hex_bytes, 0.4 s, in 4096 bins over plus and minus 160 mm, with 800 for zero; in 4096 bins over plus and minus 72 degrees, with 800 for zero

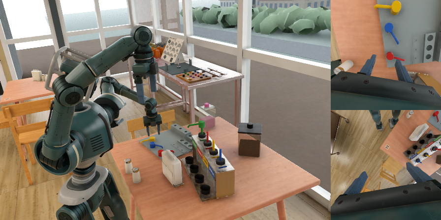R -92 338 975, 0 100 0, 30 0 95, 110. L -143 822 1611, -2 99 11, 98 0 18, 54. Base. Camera 1804, -3 38 92, 100 8 0

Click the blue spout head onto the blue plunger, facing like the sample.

800800800800800800000A89762A5083B81962881E800800800
